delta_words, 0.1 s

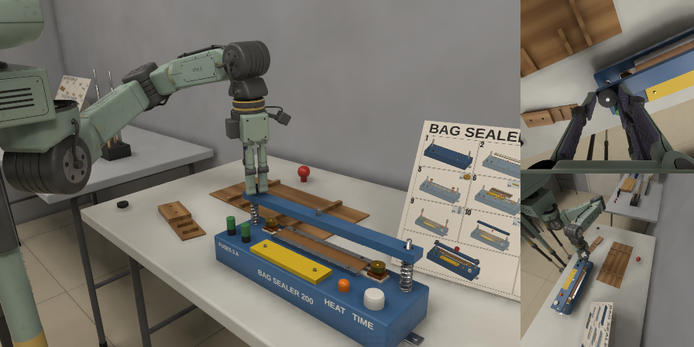R -28 305 816, 1 100 0, 33 0 -95, 36. Base. Camera 462, -1 33 94, 100 4 0

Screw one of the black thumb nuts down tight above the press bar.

R up 1 tipaway 0 open 8 B500500500
